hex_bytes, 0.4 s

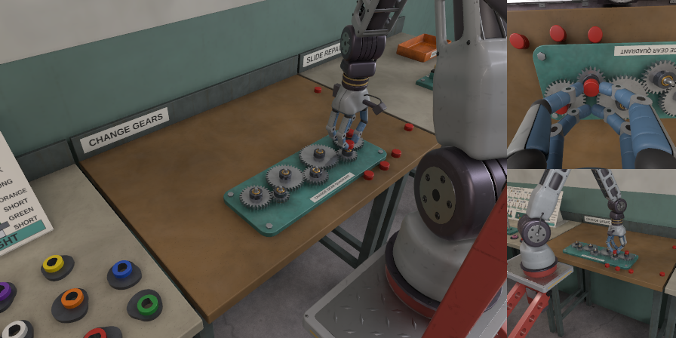R 235 541 807, 0 100 1, -75 0 -66, 20, tips 19 -18 146, 18 18 146, -18 7 143, -18 -7 143. Base. Camera 608, 0 62 78, 100 0 0

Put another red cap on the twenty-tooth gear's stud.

7FD7FE83F800800800F4D800800800800800800800800800800800800800800800
